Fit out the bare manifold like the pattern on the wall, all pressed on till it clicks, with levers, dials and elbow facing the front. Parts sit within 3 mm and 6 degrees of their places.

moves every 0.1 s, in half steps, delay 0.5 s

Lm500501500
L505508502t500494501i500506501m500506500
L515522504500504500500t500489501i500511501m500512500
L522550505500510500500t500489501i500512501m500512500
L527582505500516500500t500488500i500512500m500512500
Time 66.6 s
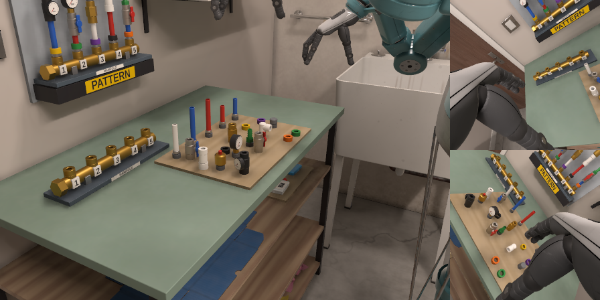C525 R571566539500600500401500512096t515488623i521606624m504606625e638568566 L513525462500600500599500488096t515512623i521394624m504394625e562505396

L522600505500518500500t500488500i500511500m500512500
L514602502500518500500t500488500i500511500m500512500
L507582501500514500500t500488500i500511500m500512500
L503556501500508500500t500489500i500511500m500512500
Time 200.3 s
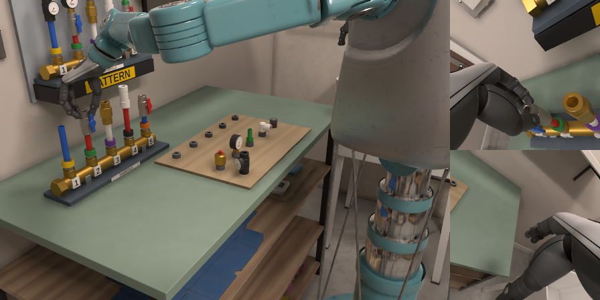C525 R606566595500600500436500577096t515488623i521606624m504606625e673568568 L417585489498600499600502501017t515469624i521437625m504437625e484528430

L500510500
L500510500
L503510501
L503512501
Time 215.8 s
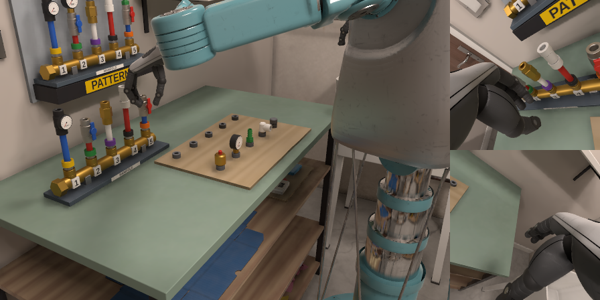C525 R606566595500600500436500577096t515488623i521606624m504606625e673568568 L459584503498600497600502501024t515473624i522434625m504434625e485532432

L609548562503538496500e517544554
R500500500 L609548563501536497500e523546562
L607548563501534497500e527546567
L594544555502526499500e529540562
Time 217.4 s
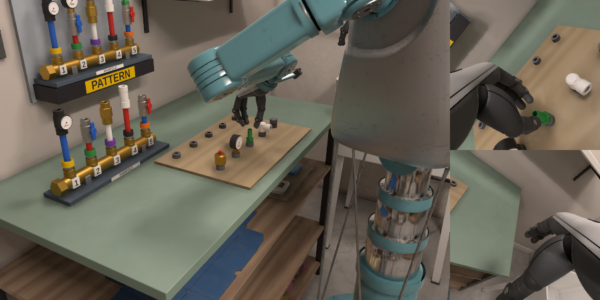C525 R606566595500600500436500577096t515488623i521606624m504606625e673568568 L519610538501600499577499436024t515473624i522434625m504434625e496555461

L499542498501498502500
L500532500t500498500i499503500m500503500
L500518500t500495500i499505500m500505500
L500506500i500505500m500505500
Lt500496500i500505500m500505500
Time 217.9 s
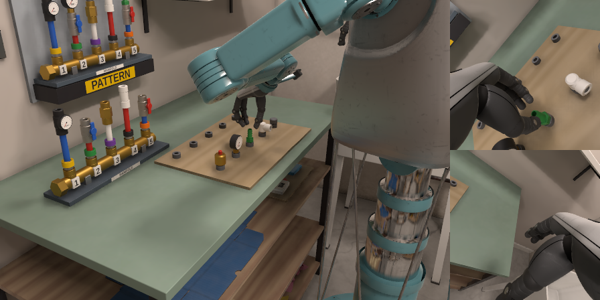C525 R606566595500600500436500577096t515488623i521606624m504606625e673568568 L518613538500600500577500436024t515473624i522434625m504434625e497557461

Lt500496500i500505500m500505500
Lt500496500i500505500m500505500
Lt500496500i500506500m500505500
L500500500t500501500i500501500m500505500
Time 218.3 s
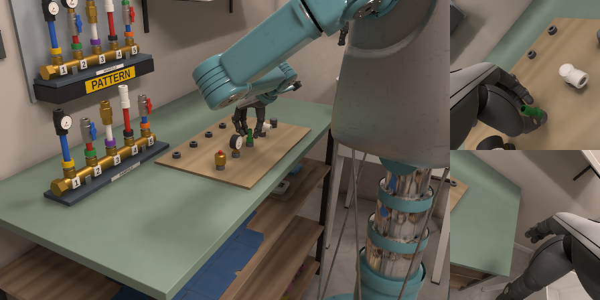C525 R606566595500600500436500577096t515488623i521606624m504606625e673568568 L518619538500600500577500436017t515470624i521438625m504437625e499559461

Lt500498499i500503499m500501499
Lt501492498i500505498m501501499
Lt501486496i499508497m501502498
hold
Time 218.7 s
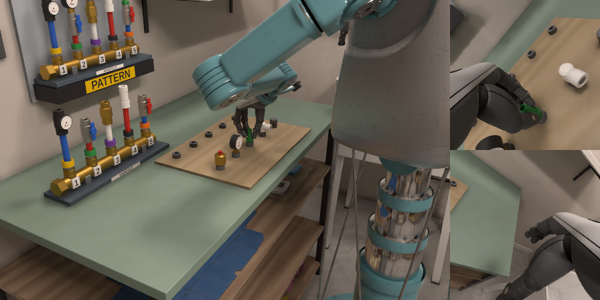C525 R606566595500600500436500577096t515488623i521606624m504606625e673568568 L518619538500600500577500436008t515466625i521443626m504443625e499559461

L500498500m500504498
L500482500
L496460500i500508497e485480505
L469436499
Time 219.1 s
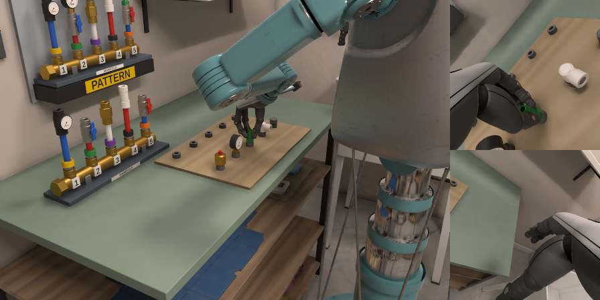C525 R606566595500600500436500577096t515488623i521606624m504606625e673568568 L518619538500600500577500436007t515466624i521444626m504444625e499559461

L437418497
L405416496t501488496i499508497
L385424495
L374432495t501487496m500505498e464436457
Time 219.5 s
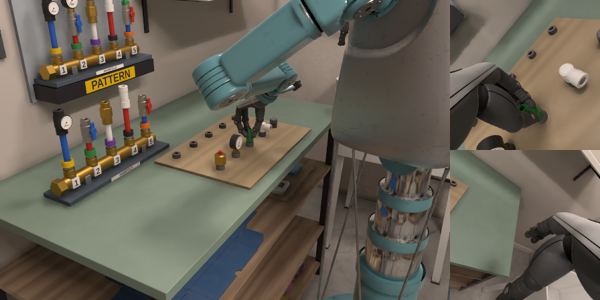C525 R606566595500600500436500577096t515488623i521606624m504606625e673568568 L518616538500600500577500436006t515465624i521444626m504444625e498557461

L371436494i499509497e471438463
L369436495t501486496
L369438495t502486495i499510496
L369438495
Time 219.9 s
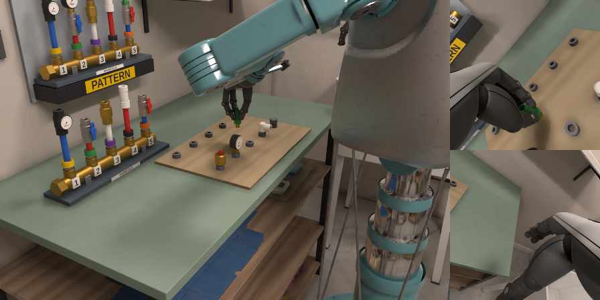C525 R606566595500600500436500577096t515488623i521606624m504606625e673568568 L503600537500600500577500436005t515465624i522445625m504444625e489546454

L371440494
L380452494
L396468496
L430494497
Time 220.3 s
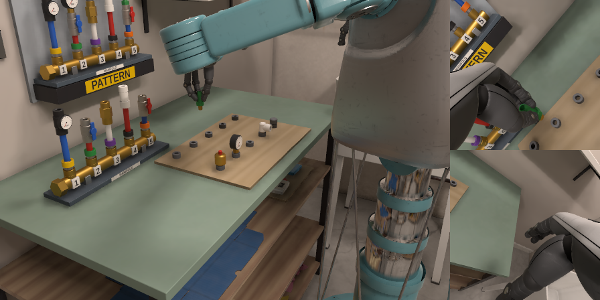C525 R606566595500600500436500577096t515488623i521606624m504606625e673568568 L476586536500600500577500436005t515464624i521445626m503444625e484534447

L463514497
L486514498
hold
hold
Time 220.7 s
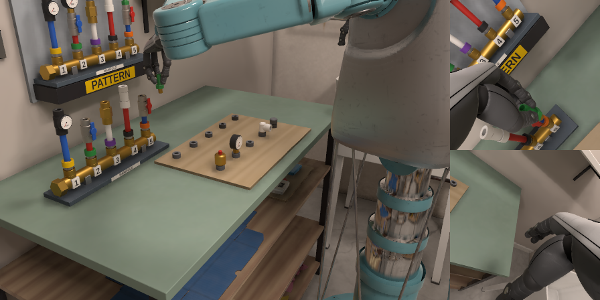C525 R606566595500600500436500577096t515488623i521606624m504606625e673568568 L450575535501600500577500437005t515464624i521445625m503444625e483528448

hold
L500504500499498503500
L503508501503498505500
L505510502503498507500
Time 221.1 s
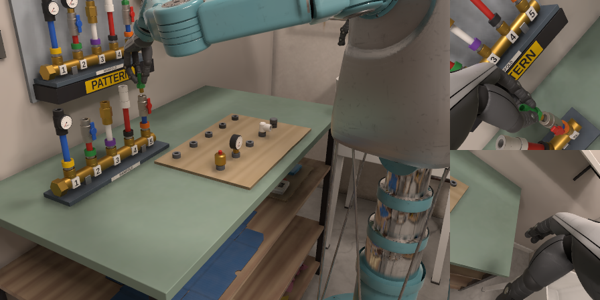C525 R606566595500600500436500577096t515488623i521606624m504606625e673568568 L442576535500600500577500436005t515464624i521445625m503444625e483529449

L504510500502498504500
L500512500
L500512500e500498500
L500512500e498494501
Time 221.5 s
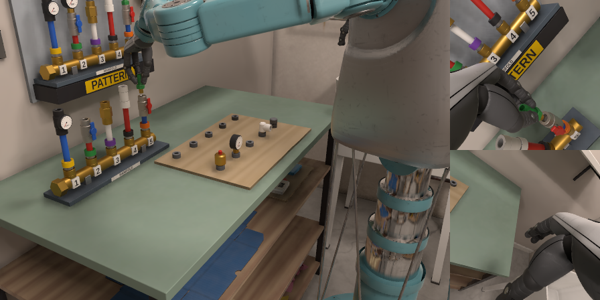C525 R606566595500600500436500577096t515488623i521606624m504606625e673568568 L442577535498600501578502437005t515464624i521445625m503444625e483530449

L500510500
L500512500
L499512498
L502512499
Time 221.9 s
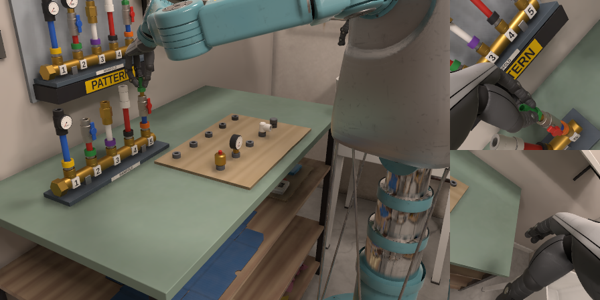C525 R606566595500600500436500577096t515488623i521606624m504606625e673568568 L443580535497600501578504438005t515464624i521445625m503444625e483530448

L502514499
L502518499
L503522496
L503526496
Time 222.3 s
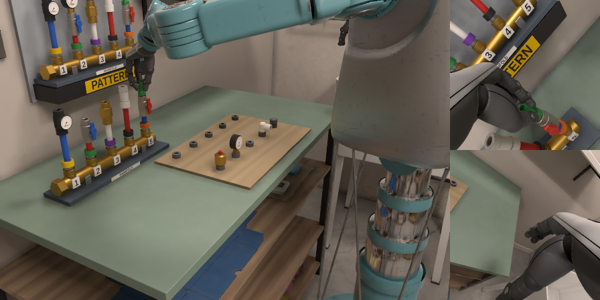C525 R606566595500600500436500577096t515488623i521606624m504606625e673568568 L443582535496600501578504438005t515464624i521445625m503444625e483530448

L503530496
L505536496
L504540494
L506542493
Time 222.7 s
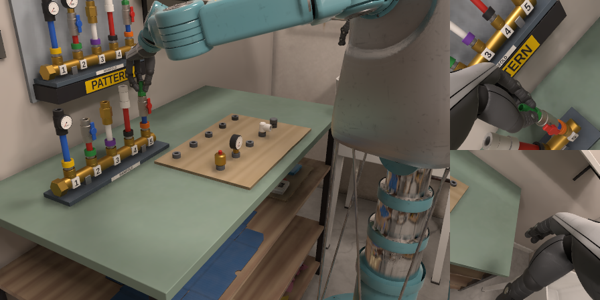C525 R606566595500600500436500577096t515488623i521606624m504606625e673568568 L443582535496600502578505438004t515464624i521445625m503445625e483531448

L506546493
L506552493
L507556492
L496504502500500500500
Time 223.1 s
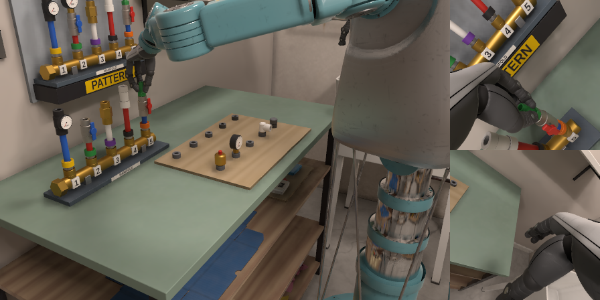C525 R606566595500600500436500577096t515488623i521606624m504606625e673568568 L443583535495600503578506438004t515464624i521446625m503445624e483531448

hold
hold
hold
L498506501
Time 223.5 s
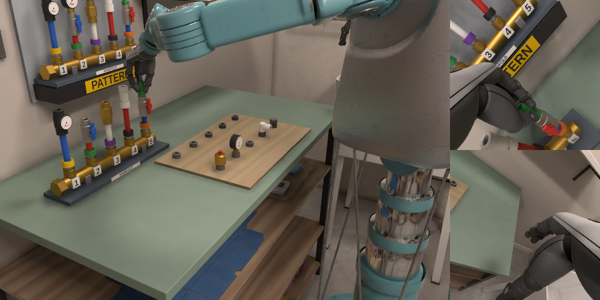C525 R606566595500600500436500577096t515488623i521606624m504606625e673568568 L443583535494600504578507438004t515464624i521446625m503445624e484532447

L498506501499500498500
L498506501t501488497i499506498m501503499
Lt500495499i500502499m500501500
L498504501t500501500i500499500m500499500
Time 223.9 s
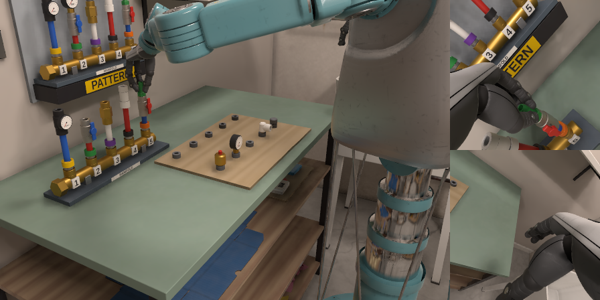C525 R606566595500600500436500577096t515488623i521606624m504606625e673568568 L442583535494600504578507438004t516465624i521447625m503445625e484532447

L498502501i500499500
L498500501t500501500i500498500m500498500
L500488500t500502500i500497500m500497500
L502472499t500504500i500493500m500493500
L517448490t500508499i500491500m500491500
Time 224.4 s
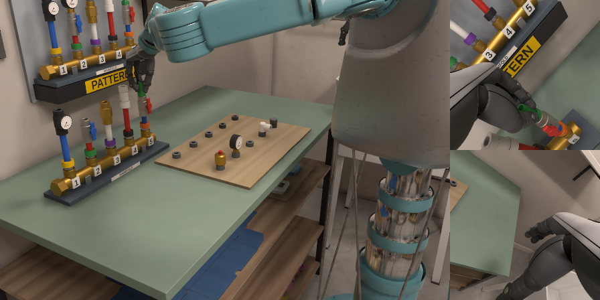C525 R606566595500600500436500577096t515488623i521606624m504606625e673568568 L442583535494600504578507438005t515466624i522446625m504445625e484532448

L540434477499500498500t500502500i500496501m500497501
L568468457499498498500t500505500i500494500m500495500
L593520443498496496500t500509500i500490500m501491500
L603556436496496495500t500507500m501490500e510506436
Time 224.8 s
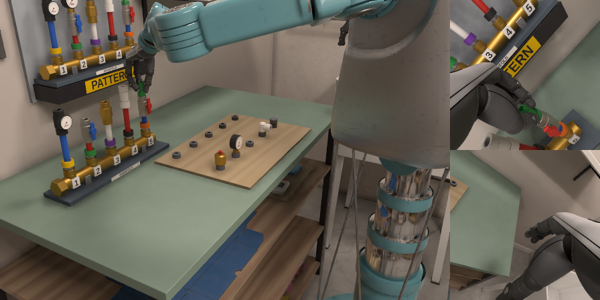C525 R606566595500600500436500577096t515488623i521606624m504606625e673568568 L442581535495600504578507438011t515469624i522443625m503442625e483531447

L603570436496496495500e511508444
L601576437497496495500e514514454
L600576440497496495500e514518460
L598578441e514522469
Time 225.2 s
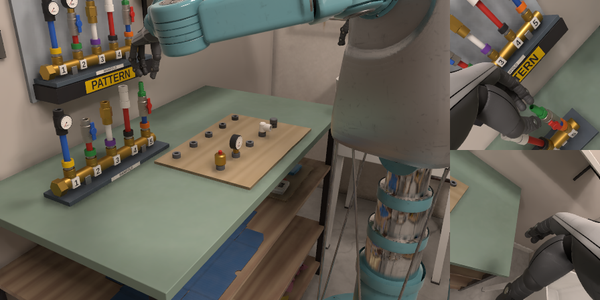C525 R606566595500600500436500577096t515488623i521606624m504606625e673568568 L453573529495600504579506439025t515474624i522435625m504435625e483528437

L594578442498498496500
L580578449497498495500
L565572459498498496500
L542558476
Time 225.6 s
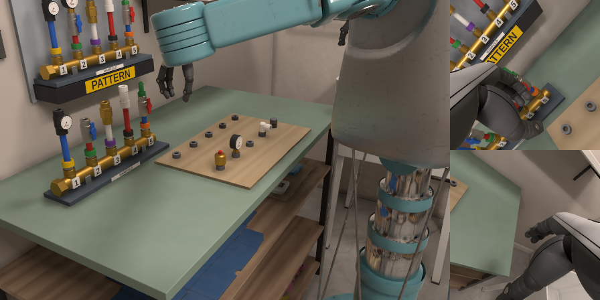C525 R606566595500600500436500577096t515488623i521606624m504606625e673568568 L474587515498600502581503441039t515480624i522427625m504426625e486531426

L521540488497498499500
L507522497
hold
hold
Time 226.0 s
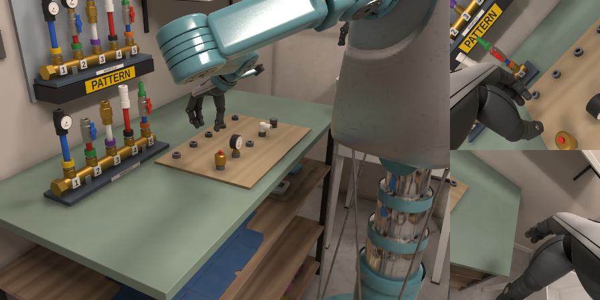C525 R606566595500600500436500577096t515488623i521606624m504606625e673568568 L493603504500600500582500443039t515480624i522427625m504426625e489537422

hold
L497512499
L497526499503502501500
L497538499
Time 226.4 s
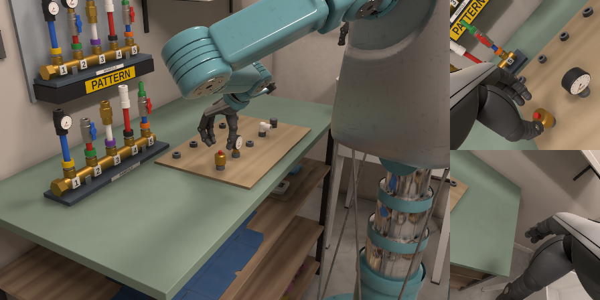C525 R606566595500600500436500577096t515488623i521606624m504606625e673568568 L497611501500600499583499444039t515480624i522427625m504426625e490540423

L500542500
L500532500
L500520500t500497500i500502500m500503500
L500510500t500495500i500505500m500505500
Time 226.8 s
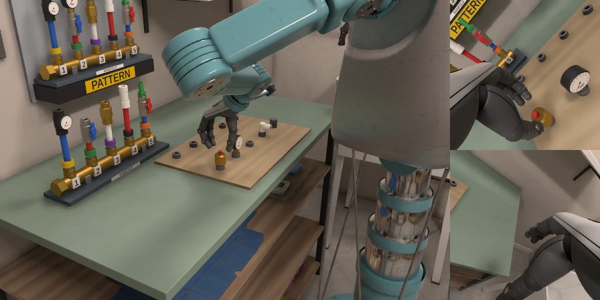C525 R606566595500600500436500577096t515488623i521606624m504606625e673568568 L497613501500600500582500443039t515480624i522427625m504426625e491541423

Lt500495500m500505500
Lt500496500i500505500m500505500
Lt500501500i500505500m500505500
Li500505500m500505500
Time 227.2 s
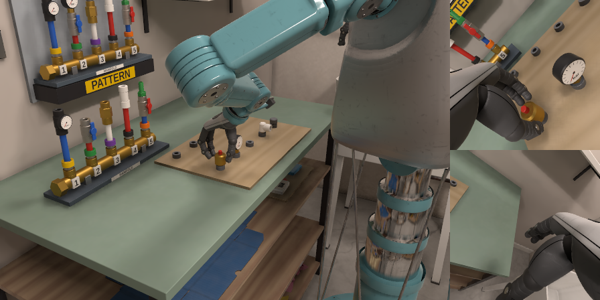C525 R606566595500600500436500577096t515488623i521606624m504606625e673568568 L497620501500600500582500443038t515480624i522427625m504427625e492544423

Li500505500m500505500
Li499500500m500505500
Lm500505500
Lt500495499i500503499m500501499
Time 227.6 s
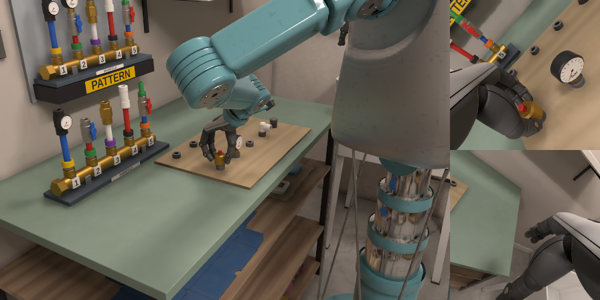C525 R606566595500600500436500577096t515488623i521606624m504606625e673568568 L497620501500600501582500443028t515476624i522434625m504433625e492544423

Lt500488498i500509498m500502498
Lt501481496i500512497m500504498
L500498500t501484496i499510497m500505498
L500482500t501488497i499508497m500504498
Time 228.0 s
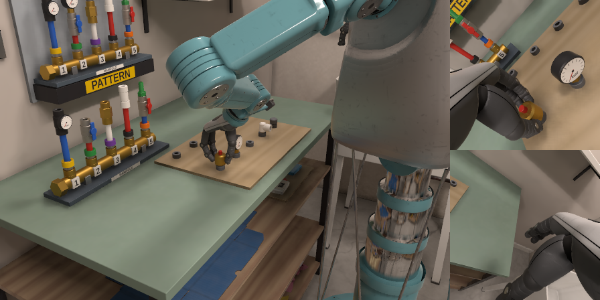C525 R606566595500600500436500577096t515488623i521606624m504606625e673568568 L497620501500600501582500443026t515478624i521435625m504438626e492544423

L496462502
L477432507e486460493
L451410514e481442491
L424404522t501486497i500509498e483442492
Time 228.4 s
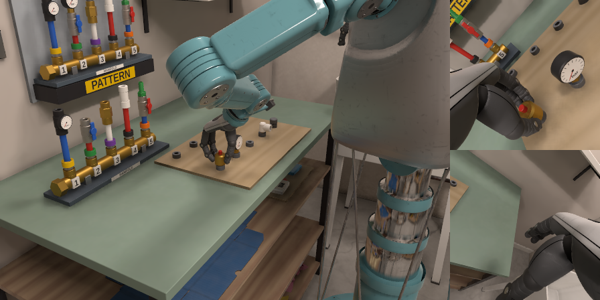C525 R606566595500600500436500577096t515488623i521606624m504606625e673568568 L497620501500600500582500443023t515475624i521437625m504438625e492544423

L407408528t501484496i500510497m500505498
L397412531t502483496i499512496m500506498
L393414531
L391416531
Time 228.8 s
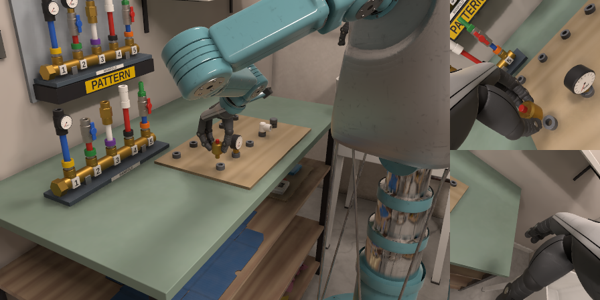C525 R606566595500600500436500577096t515488623i521606624m504606625e673568568 L492607503500600501582500443023t515476624i521437625m504438625e489536422

L391418531
L392418533
L392420533
L399432530
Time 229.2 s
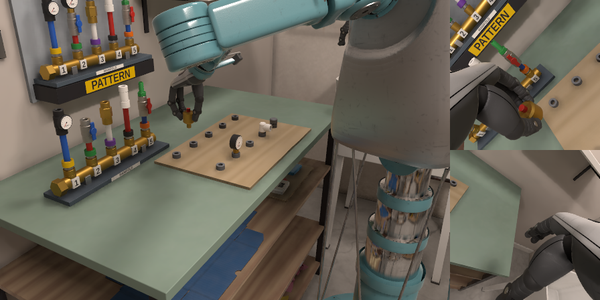C525 R606566595500600500436500577096t515488623i521606624m504606625e673568568 L471589509500600500582500443022t515476624i521438625m504438625e487528422

L411450526
L440482517
L467506509
L486512502
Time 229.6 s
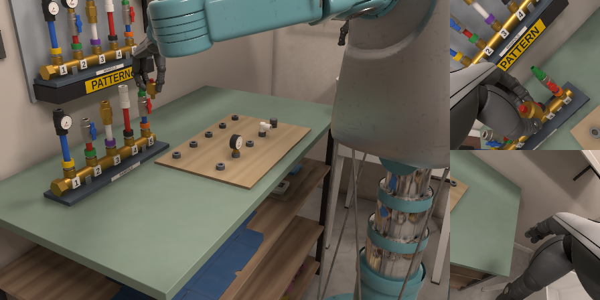C525 R606566595500600500436500577096t515488623i521606624m504606625e673568568 L448571516501600500582500443022t516476624i521438625m504439625e484524430

hold
Lt501482495m501505498
hold
Lt501479494i500514495m501506498
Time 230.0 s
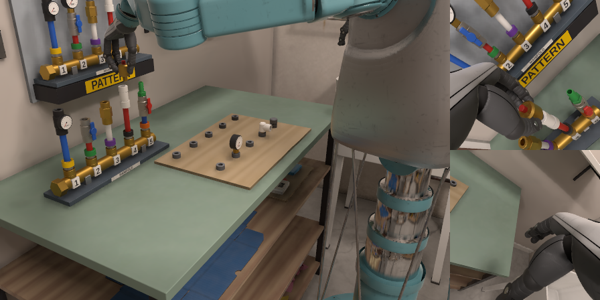C525 R606566595500600500436500577096t515488623i521606624m504606625e673568568 L434566520501600500582500443022t516476624i521438625m504439625e482524438

L499504498501500497500t502470489i499520492m500509496
L497508499504500494500t502469489
L498510501504500494500t503468488i499522491m500511495
L500510500t503469489e499496498
L502510499
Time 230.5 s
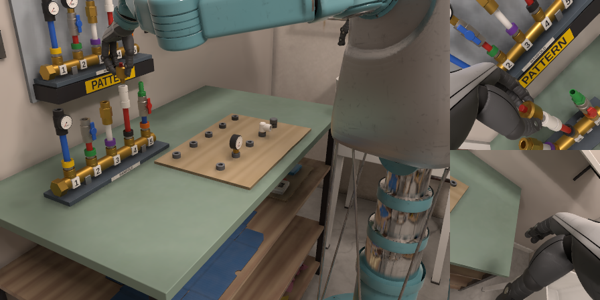C525 R606566595500600500436500577096t515488623i521606624m504606625e673568568 L433567520500600501582500443022t516475624i521438625m504438625e482524438

L500510500
L500512500
L501516502t506468488
L501512502
